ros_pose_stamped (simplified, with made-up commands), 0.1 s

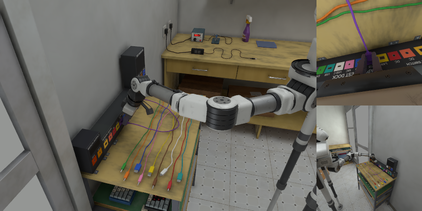R 926 69 59, 39 0 -92, 0 100 0, 16. Base. Camera 525 847 721, 25 -79 -56, -96 -29 -2
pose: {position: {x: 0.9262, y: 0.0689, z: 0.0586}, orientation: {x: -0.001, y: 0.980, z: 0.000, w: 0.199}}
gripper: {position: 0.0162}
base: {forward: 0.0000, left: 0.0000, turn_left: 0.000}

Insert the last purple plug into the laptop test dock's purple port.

pose: {position: {x: 0.9305, y: 0.0686, z: 0.0585}, orientation: {x: -0.002, y: 0.979, z: 0.000, w: 0.205}}
gripper: {position: 0.0002}
base: {forward: 0.0001, left: 0.0000, turn_left: 0.000}
